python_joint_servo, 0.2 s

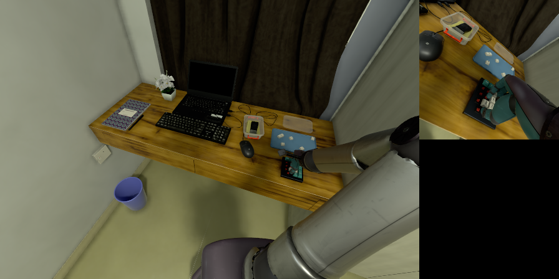R joints 55 27 25 122 37 -3 -53, 456 -211 41, 0 0 -100, 94 -35 0, 13, tips 15 26 125, 15 66 126, 7 43 68, -10 41 61, -22 40 55. Torso joints 560. Base. Camera 21 154 695, 68 1 -74, 1 -100 0
arm.servo_j([0.958, 0.474, 0.436, 2.126, 0.649, -0.059, -0.929])
arm.gripper.move(0.013)
arm.move_thumb(0.015, 0.026, 0.125)
arm.move_index(0.015, 0.066, 0.126)
arm.move_middle(0.007, 0.043, 0.068)
arm.move_ring(-0.010, 0.041, 0.061)
arm.move_little(-0.022, 0.040, 0.055)
torso.move(0.560)
base.move(0.000, 0.000, 0.000)

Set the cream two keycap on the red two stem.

arm.move_thumb(0.015, 0.028, 0.124)
arm.move_index(0.015, 0.068, 0.125)
arm.move_middle(0.007, 0.042, 0.072)
arm.move_ring(-0.010, 0.041, 0.064)
arm.move_little(-0.021, 0.038, 0.058)
